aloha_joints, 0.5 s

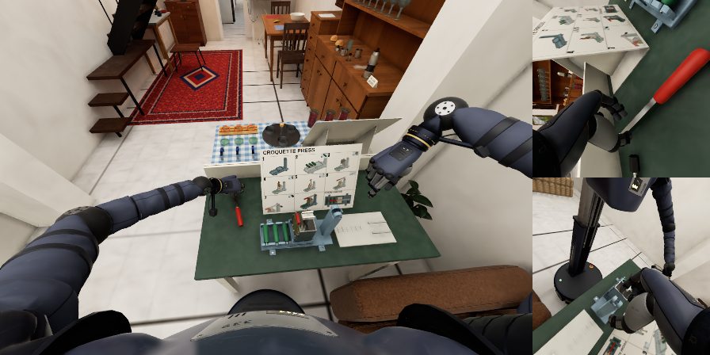R joints 88 71 -91 97 128 -92 -86, 401 -327 1111, -13 -2 -99, -40 92 4, 31, tips 15 15 124, 15 79 126, 6 43 74, -10 40 66, -21 39 59. L joints 51 35 -86 73 66 -20 -43, 603 145 823, 43 12 -89, -26 96 0, 27, tips 15 -25 124, 24 -68 125, 7 -68 125, -10 -40 66, -22 -39 59. Torso joints 821. Base. Head -1 52. Camera 126 -1 1526, 62 -1 -78, -2 -100 0
[0.896, 0.619, -1.496, 1.281, 1.147, -0.342, -0.746, 0.29, 0.015, -0.025, 0.124, 0.024, -0.068, 0.125, 0.007, -0.068, 0.125, -0.010, -0.040, 0.066, -0.022, -0.039, 0.059, 1.529, 1.245, -1.586, 1.698, 2.236, -1.602, -1.499, 0.32, 0.015, 0.015, 0.124, 0.015, 0.079, 0.126, 0.006, 0.043, 0.074, -0.010, 0.040, 0.066, -0.021, 0.039, 0.059, 0.821, 0.000, 0.000, 0.000, -0.018, 0.900]

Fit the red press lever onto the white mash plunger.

[0.874, 0.576, -1.525, 1.187, 1.227, -0.274, -0.841, 0.29, 0.015, -0.025, 0.124, 0.024, -0.068, 0.125, 0.007, -0.068, 0.125, -0.010, -0.040, 0.066, -0.021, -0.039, 0.059, 1.529, 1.245, -1.586, 1.698, 2.236, -1.602, -1.499, 0.33, 0.015, 0.015, 0.124, 0.015, 0.079, 0.126, 0.006, 0.043, 0.073, -0.010, 0.040, 0.066, -0.022, 0.039, 0.059, 0.821, 0.000, 0.000, 0.000, -0.018, 0.900]
